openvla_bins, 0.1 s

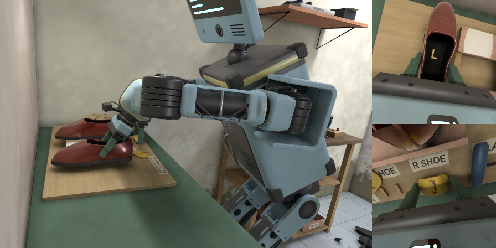R -212 64 1171, -10 96 26, -40 -28 87, 67. L -284 88 889, -61 79 -2, -40 -28 87, 52. Base. Camera 423, 11 -96 -26

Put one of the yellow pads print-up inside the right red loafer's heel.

128 128 128 128 128 128 156 125 115 135 128 128 128 107 128 128 128
